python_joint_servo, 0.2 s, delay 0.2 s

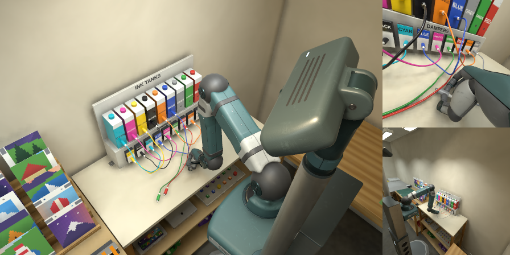R joints 17 64 128 -55 37, 482 -97 -4, 29 29 -91, 70 -72 0, 1, tips 19 33 106, 19 55 107, 6 43 64. Torso joints 788. Base. Camera -110 531 1197, 46 -50 -74, -73 -68 1
arm.servo_j([0.301, 1.124, 2.226, -0.961, 0.639])
arm.gripper.move(0.001)
arm.move_thumb(0.019, 0.033, 0.106)
arm.move_index(0.019, 0.055, 0.107)
arm.move_middle(0.006, 0.043, 0.064)
torso.move(0.788)
base.move(0.000, 0.000, 0.000)

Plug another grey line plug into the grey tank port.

arm.servo_j([0.314, 1.128, 2.228, -0.971, 0.635])
arm.gripper.move(0.000)
arm.move_thumb(0.019, 0.045, 0.100)
arm.move_index(0.022, 0.041, 0.100)
arm.move_middle(0.006, 0.044, 0.062)
